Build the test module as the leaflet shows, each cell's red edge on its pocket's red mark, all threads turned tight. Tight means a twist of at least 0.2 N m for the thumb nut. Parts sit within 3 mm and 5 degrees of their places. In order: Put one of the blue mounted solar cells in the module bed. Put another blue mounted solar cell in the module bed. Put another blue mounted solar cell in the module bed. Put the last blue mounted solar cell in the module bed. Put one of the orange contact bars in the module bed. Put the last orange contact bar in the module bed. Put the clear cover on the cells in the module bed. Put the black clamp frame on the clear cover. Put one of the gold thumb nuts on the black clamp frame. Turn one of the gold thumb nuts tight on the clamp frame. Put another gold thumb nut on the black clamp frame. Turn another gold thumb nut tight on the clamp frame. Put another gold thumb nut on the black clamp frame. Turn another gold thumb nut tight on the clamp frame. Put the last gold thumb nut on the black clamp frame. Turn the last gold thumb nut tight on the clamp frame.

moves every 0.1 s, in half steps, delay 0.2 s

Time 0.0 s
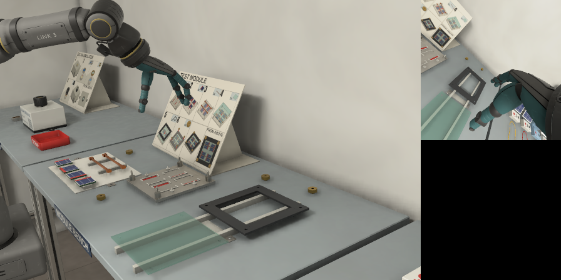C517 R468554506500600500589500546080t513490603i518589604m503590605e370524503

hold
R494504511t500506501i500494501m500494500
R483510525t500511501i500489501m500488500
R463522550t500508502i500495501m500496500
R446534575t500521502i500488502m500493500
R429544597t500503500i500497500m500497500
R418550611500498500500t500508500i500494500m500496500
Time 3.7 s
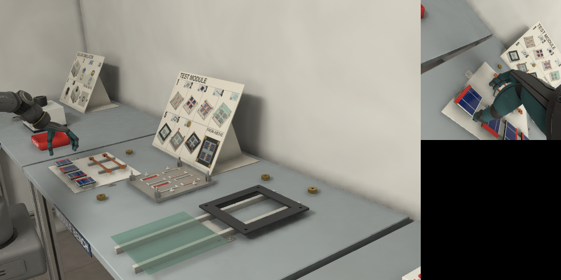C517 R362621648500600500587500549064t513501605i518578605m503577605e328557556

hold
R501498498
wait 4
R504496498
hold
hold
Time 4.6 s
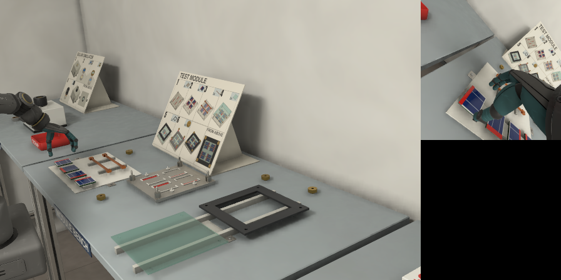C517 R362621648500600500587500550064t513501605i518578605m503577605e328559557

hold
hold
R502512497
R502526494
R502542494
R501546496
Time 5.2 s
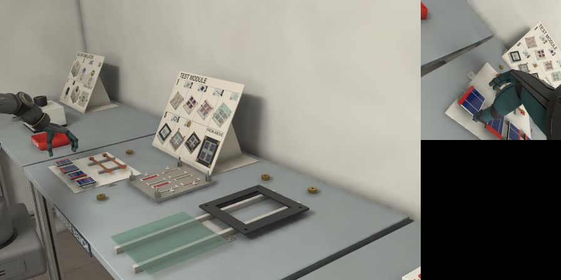C517 R362621648500600500587500550064t513501605i518578605m503577605e328559557

R502544497
R502538497
hold
hold
hold
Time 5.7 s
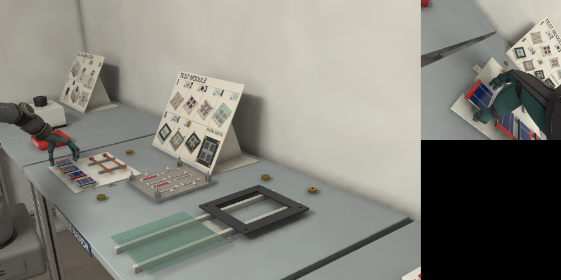C517 R362630648500600500587500550064t513501605i518578605m503577605e326562557

hold
R503500500
hold
Rt500505500i500494500m500495500
Rt500510500i500490500
Ri500495500m500495500
Rt500503500i500495500m500495500
Rt500498500i500499500m500495500
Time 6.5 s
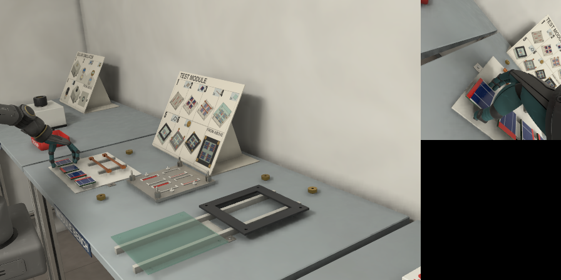C517 R362632648500600500587500550056t513505605i517573605m503574605e326563558

Rt500501500i500497500m500499500
Rt500507500i500496500
hold
Rt500508500i500496500m500499500
Ri500495500m500497500
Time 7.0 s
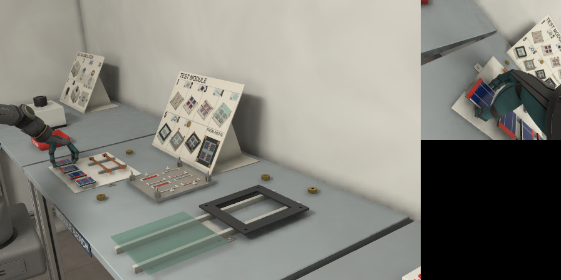C517 R362632648500600500587500550050t513508605i518569605m503571605e326563558

hold
Rt501506499
hold
hold
R501480498
R505458497499498502500
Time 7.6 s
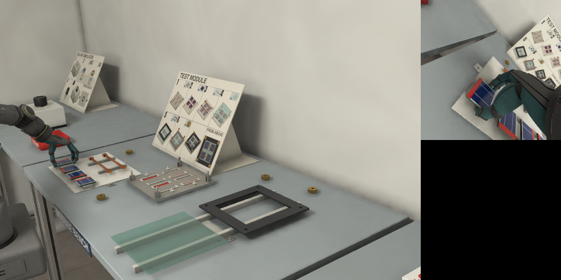C517 R362632648500600500587500550048t513509604i518569606m503570605e326563558

R524438483497498500500
R547432466
R578448442495500496500
R603468423494500495500
R618484412491498495500e526440470
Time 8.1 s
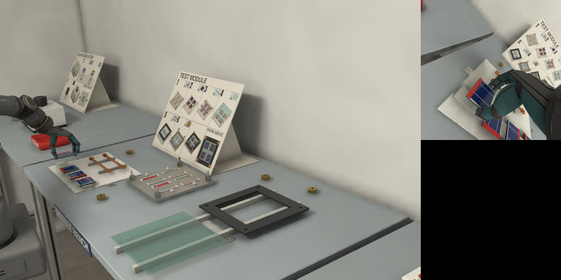C517 R366623645500600499586500550048t513509604i518569606m503570605e327558556

R624492407489498494500e535442472
R628496405489498494500
R628496405489498494500
R628496405489500494500
R625496405491500495500
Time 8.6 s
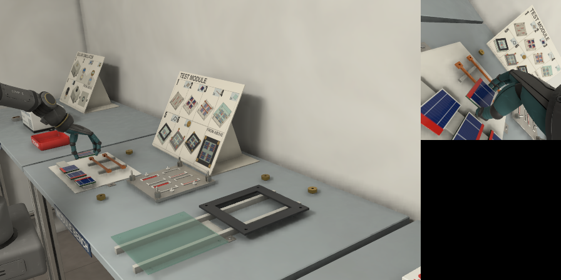C517 R390620627504600493586500551048t513509604i518569606m503570605e332546549

R625496405491500495500
R628496405491498495500
R628496405491498493500
R628496405491498493500
R625496405491498493500
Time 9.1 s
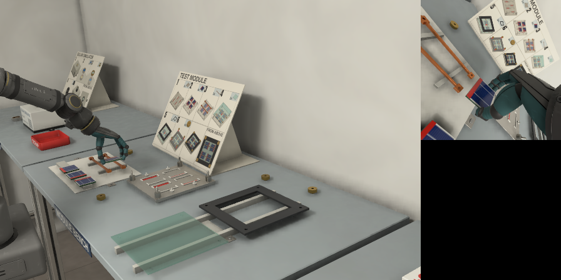C517 R415619608508599487585500552048t513509604i518569606m503570605e342539546

R627496404491500495500
R628496405491500495500
R624498407492500494500
R611508417492498494500
R593522430
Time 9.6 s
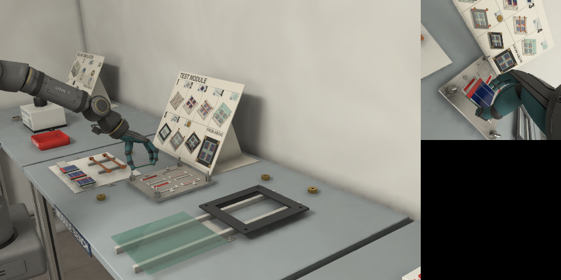C517 R441618589512597481585500553048t513509604i518569606m503570605e356535544

R561536454
R533542475498500499500
R512534491
hold
hold
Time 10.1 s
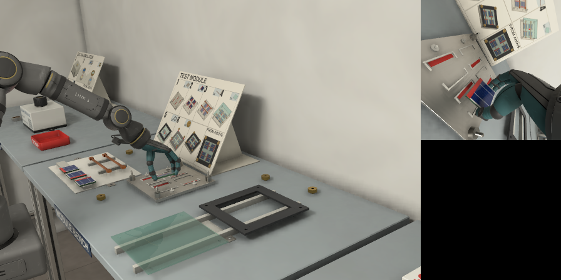C517 R456624578514596478584500554048t513509604i518569606m503570605e368536543

hold
hold
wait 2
R501510496509500502500
R501520493516500505500
R502524491516500505500
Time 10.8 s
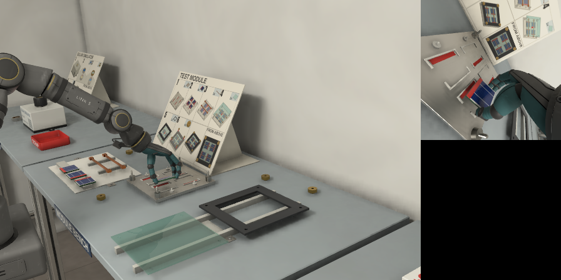C517 R456625578514596478585500553048t513509604i518569606m503570605e369537544

R501522496
R500516500
R498510503
hold
hold
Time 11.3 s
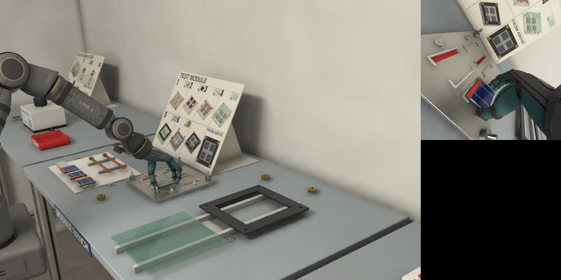C517 R456630578512598485585498553048t513509604i518569606m503570605e373536542

R500498500
hold
hold
hold
hold
R499500502
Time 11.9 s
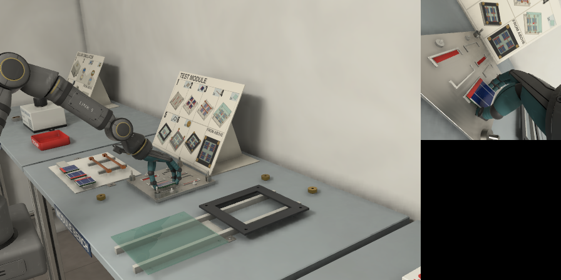C517 R456630578512598485585498553048t513509604i518569606m503570605e373537542

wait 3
Rt500503500i500498500m500499500
R500500500t501500500i501500500m500499500
Rt500499500i500501500m500501500
Rt500498500i500502500m500502500
Rt500498500i500502500m500503500
Rt500497500i500503500m500503500
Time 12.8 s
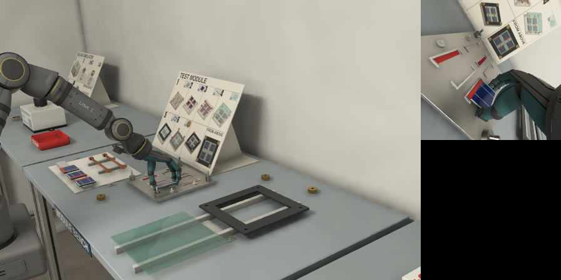C517 R455630578512598485585498553051t512507604i518570606m503571606e373537542

hold
hold
Rt501499500
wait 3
R501490498
R501470498
R488448506502500501500
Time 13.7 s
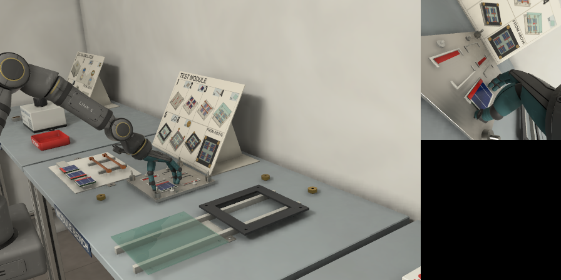C517 R455630578512598485585498553057t513504604i518574606m503574605e373537542

R468432518
R439436536503502502500
R409456558505500504500
R386478571506500505500
R373494578506500505500
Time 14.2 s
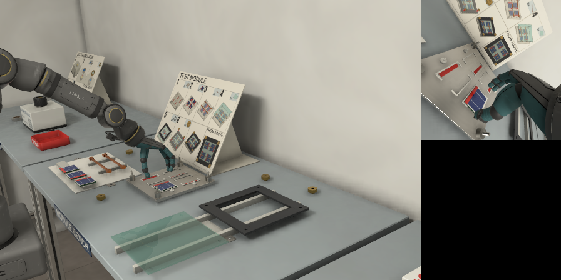C517 R451621581511598486585498553057t513504604i518574606m503574605e367533539

R369498580506500505500
R367500582505500507500
R367500582507500508500
R367500582508500506500
R367500582508500506500e432520503
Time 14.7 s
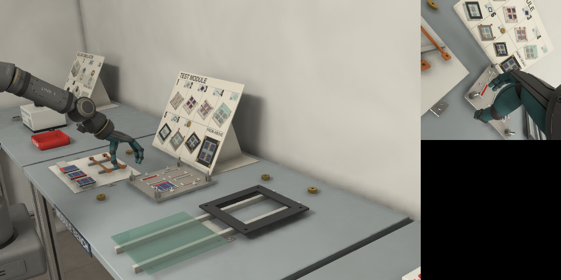C517 R424618598508599491585498553057t513504604i518574606m503574605e349534541

R367500582508500506500
R369500580507500508500
R369500580505500507500
R371500580506500505500
R375500578506500505500
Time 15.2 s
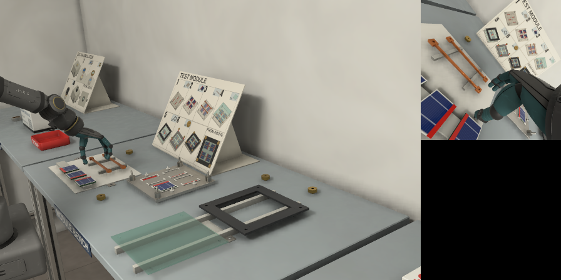C517 R399619613504600495585499553057t513504604i518574606m503574605e334538542

R391504567506498505500
R418512550
R448514530
R475512516503500502500
hold
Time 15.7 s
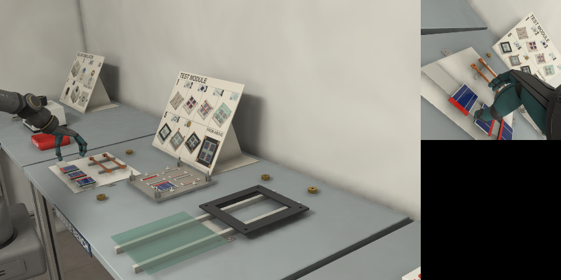C517 R374620629501600499585500553057t513504604i518574606m503574605e325546544

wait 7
R504498498
hold
hold
R504510498t500497500i500504500m500504500
R501526498
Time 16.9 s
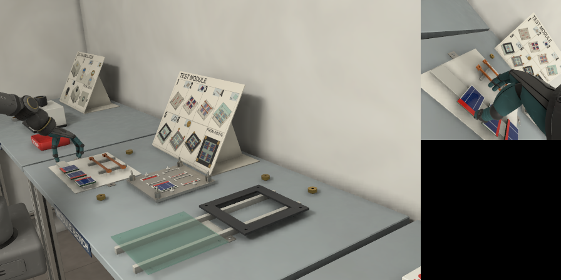C517 R372621630500600500585500553057t513504604i518574606m503574605e323547545

R501540498
R501548498
R502544497
R504538498
hold
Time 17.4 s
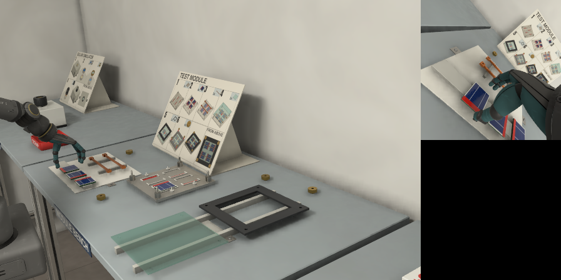C517 R372627630500600500585500553063t513502604i518577606m503578605e323549547

R501512498
hold
hold
hold
Rt500504500i500498500m500498500
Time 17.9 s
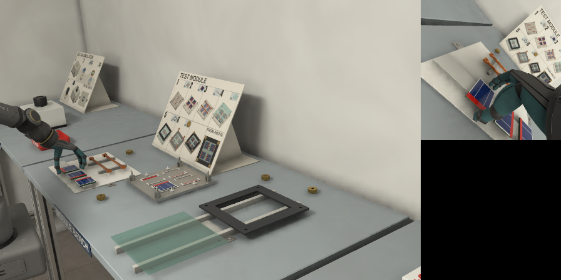C517 R372631630500600500585500553063t513502604i518577606m503578605e322551548

Rt500506500i500493500m500492500
R503500500i500490500m500490500
Rt500505500i500496500m500495500
Rt500505500i500496500m500496500
Ri500499500m500499500
Rt500507500i500497500m500498499
hold
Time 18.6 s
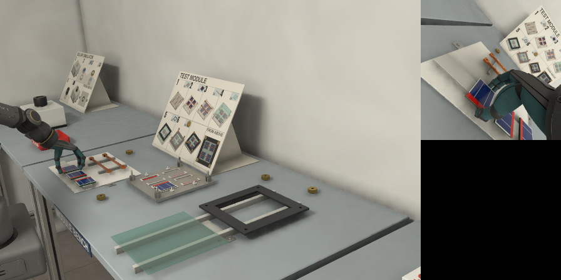C517 R372631630500600500585500553049t513508604i518570606m503570606e322552548

Rt500507500i500496500m500497500
Rm500496500
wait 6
R501480498
R507458498500498500500
R529438492498486499500
R558434484497470498500
R598448475495452496500
R627470468494438495500
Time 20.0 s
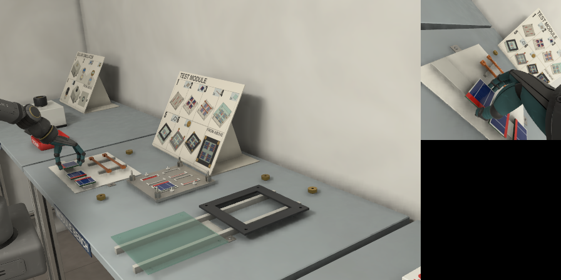C517 R372628630500600500584500554048t513508605i518569606m503569606e323549547

R637486465494432495500
R637492465497432495500e654448476
R627490468498436493500e627470480
R619490469499440492500e594490490
R612492471499444492500e572504503
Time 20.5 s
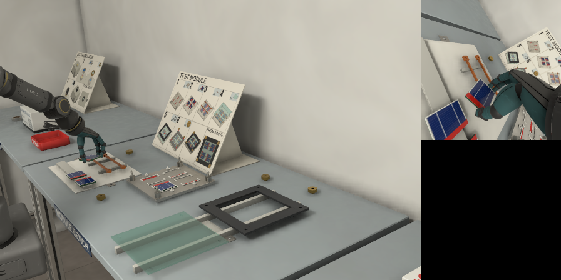C517 R396620624503600496556501583048t513508605i518569606m503569606e348535543

R617494470501440493500e569518513
R631496466501432493500e575532528
R645496464502426491500e582552541
R653494460503422490500e590574550
R656494460503422490500e604600551
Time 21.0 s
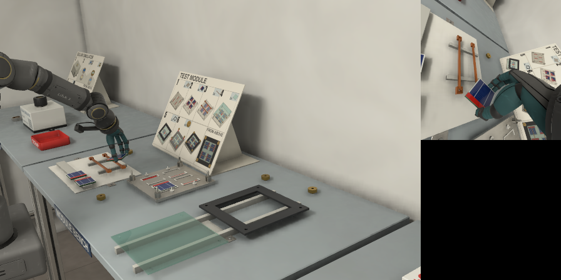C517 R420619618509600497518501598048t513508605i518569606m503569606e365536544

R656494457503420490500e623624541
R643504460505426491500e634638517
R624518462503434492500e640646487
R585536470504452495500e611626475
R545550482501472498500e566590481
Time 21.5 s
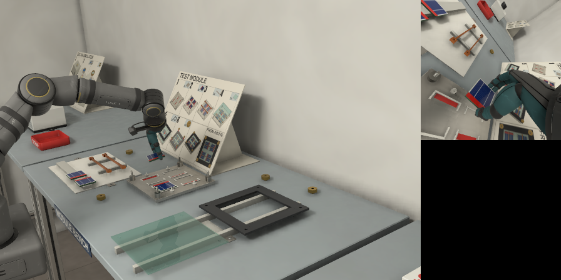C517 R451618611516599506466500594048t513508605i518569606m503569606e386556553

R516544492e528554494
R504526498e507524501
hold
R501502498
hold
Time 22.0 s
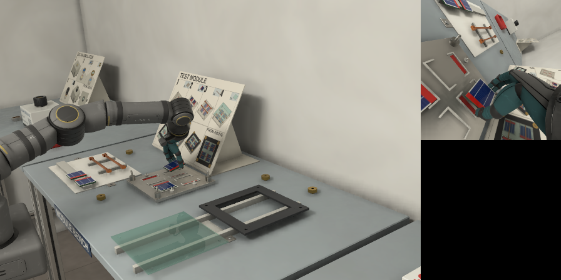C517 R462625607516598510446500584048t513508605i518569606m503569606e401573550

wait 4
R498498499
hold
hold
hold
R500508500498498503500
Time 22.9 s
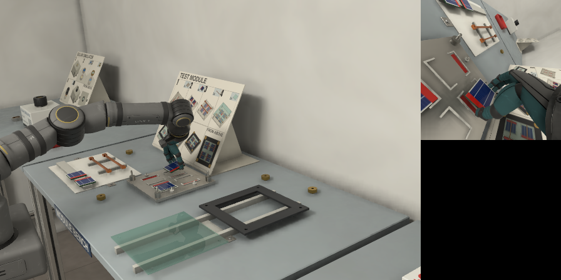C517 R462626607516598510447500585048t513508605i518569606m503569606e400573550

R500518500495496506500
R501524498
R500520497
R498512496
R495506496
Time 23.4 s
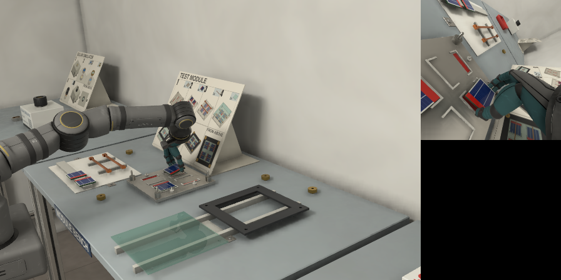C517 R462629607513599508445501584048t513508605i518569606m503569606e403577548

hold
hold
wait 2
Rt502506500i500497500m501498500
Rt501502500i500499500m500499500
Rt500499500i500501500m500501500
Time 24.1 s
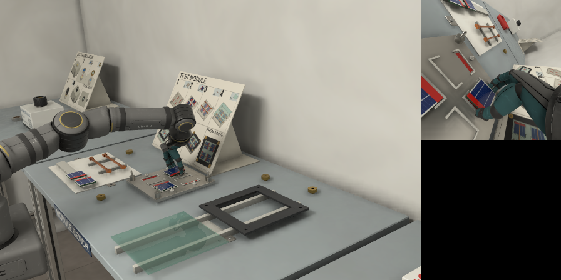C517 R462630607513599508445500584048t512508605i518569606m503569606e402577549

Rt500499500i500502500m500501500
Rt500498500i500502500m500502500
Rt500498500i500503500m500503500
Rt500497500
Rt500499500m500503500
Ri500502500
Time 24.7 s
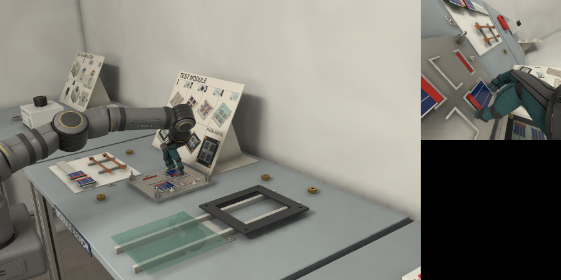C517 R461630607513599508445500584054t512506605i518572606m503572606e402577549

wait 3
R500496500i500502500
R500480500
R500462500i500503499
R501438498i500502499
R500428497t501500500i500500499
R500440497i500499500
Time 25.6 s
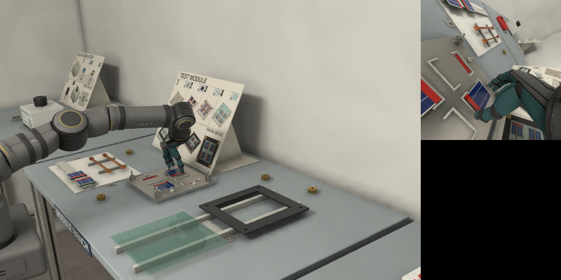C517 R461628607513599508445500584057t512505605i518574606m503574606e402576549

hold
hold
hold
hold
hold
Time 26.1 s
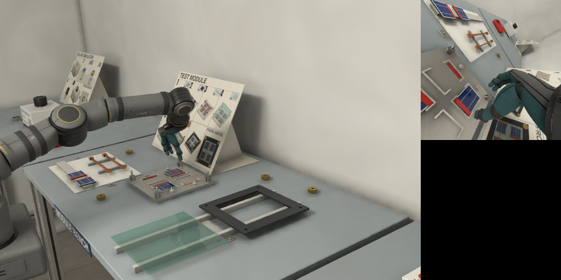C517 R461618607513599508445500584057t513505605i518574605m503574606e403573547

hold
R499496502498502499500
R493494505496502499500
R486488512494504498500
R478484518491506498500
R470478525490508497500
R463472532487510495500
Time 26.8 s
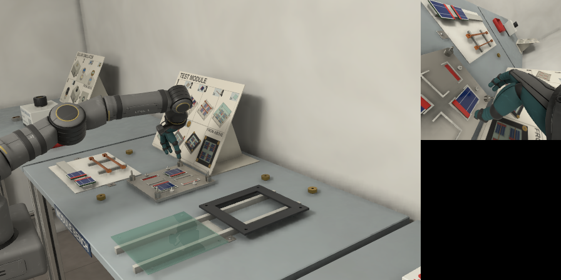C517 R460617608514599506446503584057t513505605i518574605m503574606e402572548

R453462537485512493500
R445454541485514490500
R437446542485518490500
R430440544484520488500
R420430544487524487500e415450525
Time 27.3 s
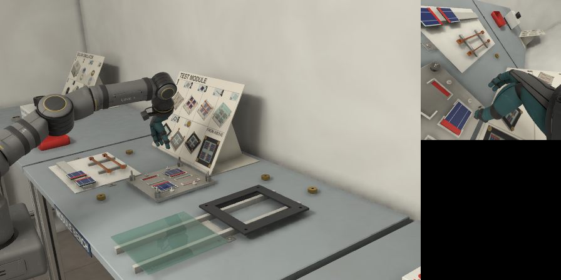C517 R452610615518598495453513588057t513505605i518574605m503574606e393567554

R412422540488526486500e407446518
R403414536493528487500e397442511
R395408530495532486500e391442503
R390404523500534487500e387442492
R386402512506536489500e384442480
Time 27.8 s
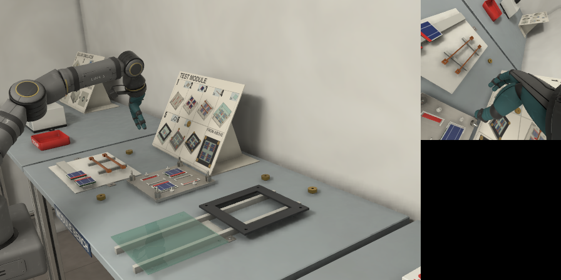C517 R435596623525595483471524593057t513505605i518574605m503574606e376557559

R385402501509538492500e386440464
R383404490512540497500e391440450
R385408478514540501500e400440437
R391420468518540506500e410442424
R397432457519540512500e422444411
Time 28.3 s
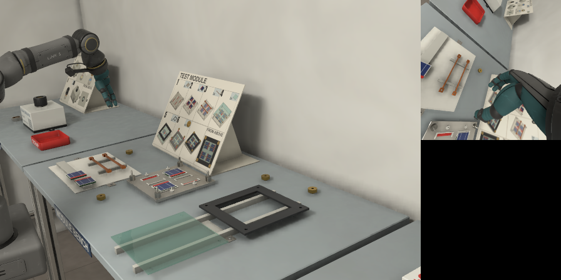C517 R412576625526595481498520598057t513505605i518574605m503574606e352545554

R405448449516538518500e438446403
R423464432514532521500e460444395
R455482409506522522500e489442387
R488502389497510523500e520444384
R511518392490508523500e543452394
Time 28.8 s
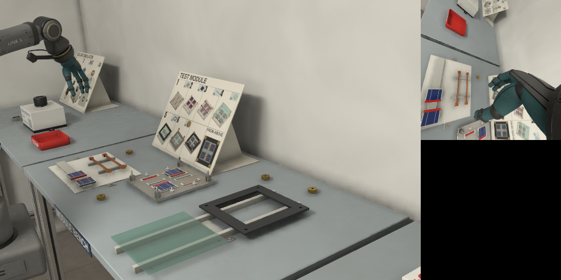C517 R391564615513598488522509597057t513505605i518574605m503574606e337533536

R518522415492518519500e551464413
R516518447496534515500e549474431
R513516470500544513500e548482446
R513522487503548512500e549486460
R514534498503548512500e552490472
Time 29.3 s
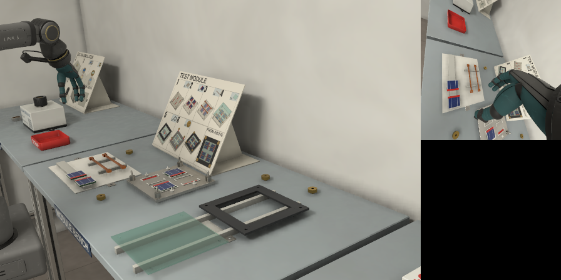C517 R392566598499599485531514594057t513505605i518574605m503574606e343524516

R514546508503548510500e552494485
R510556516501544506500e551496497
R506564522499540504500e547500509
R500570526500536503500
R496574528500534500500
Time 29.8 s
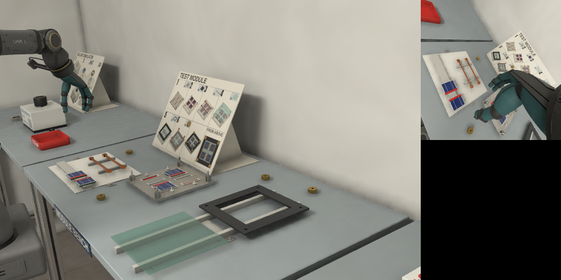C517 R394575598487599489561517577057t513505605i518574605m503574606e353522510

R491576531501530496500e531506529
R487576530502526494500e523506536
R481576531502522491500e513508538
R479574530502518491500e506508541
R476570527503514490500e502510540
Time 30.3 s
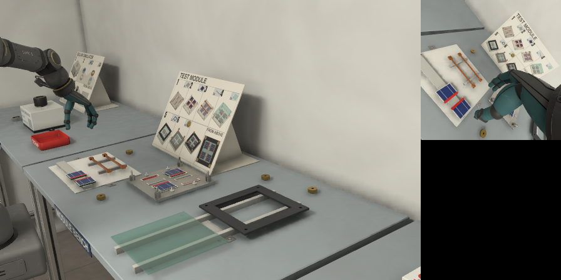C517 R393588604485599492576516563057t513505605i518574605m503574606e360523515

R475564526503512490500e498510539
R474558523504508488500e494510536
R474552520506506489500e490508533
R475546519506504489500e487508530
R476540514505504491500e486508527
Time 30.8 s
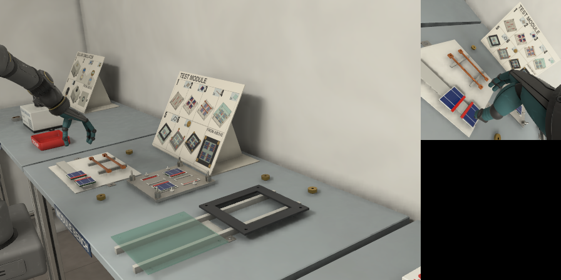C517 R388602610491599495583510555057t513505605i518574605m503574606e361525523

R479534514506502492500e487508523
R483526509505502494500e488506519
R487522507505500494500e488506516
R488516506
R492512504502500497500
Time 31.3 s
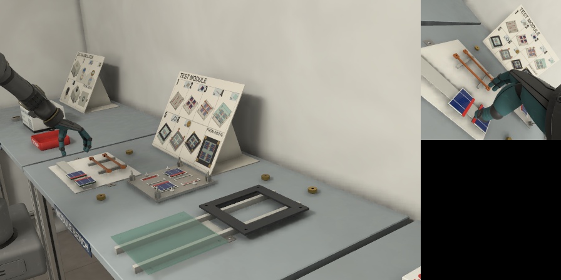C517 R383611613498600499585502553057t513505605i518574605m503574606e359526528

hold
hold
hold
hold
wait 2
R503500500
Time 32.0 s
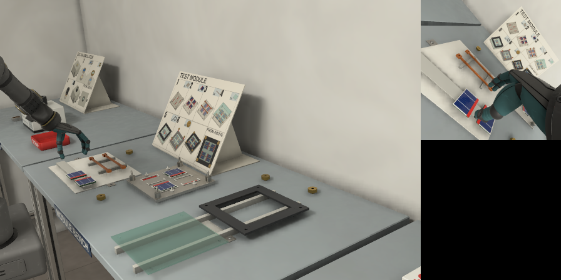C517 R382613614500600500585500553057t513505605i518574605m503574606e357527530

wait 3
R502512497t500496500i500504500m500503500
R502526497
R501540498
R503542500
R501532498
hold
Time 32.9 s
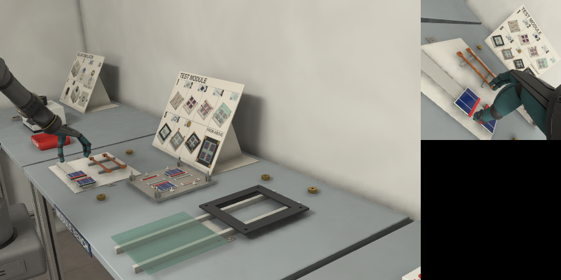C517 R382616614500600500585500553063t512502605i518577605m503577606e357528531

R501506498
hold
hold
hold
hold
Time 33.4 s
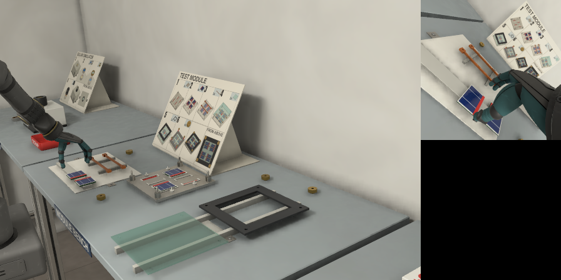C517 R382621614500600500585500553063t512501605i518578605m503577606e357529534

R501512498
R501526498
R501542498
R501548498500498500500
R501546498
R501538498
R501524498
